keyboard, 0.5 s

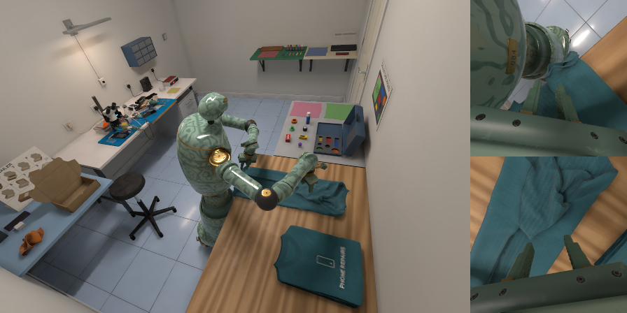R 257 942 750, 8 99 7, 38 4 -93, 52. L -82 1016 1008, -32 95 6, 93 30 19, 26. Base. Camera 1884, -9 67 74, 99 14 0

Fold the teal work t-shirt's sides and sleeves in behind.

B 4 2 -3.3
